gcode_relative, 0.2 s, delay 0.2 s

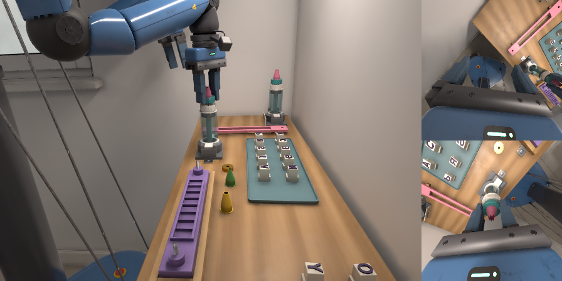R 404 -88 157, 0 0 -100, -94 -35 0, 36. L 401 170 218, 18 -6 -98, 18 -98 10, 94. Base. Camera 170 -747 312, 31 88 -37, 93 -35 -5

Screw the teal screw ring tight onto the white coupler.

T1 G91 G1 X-0.4 Y-0.1 Z-0.3 A-0.1 B0.0 C-22.2 S31.0
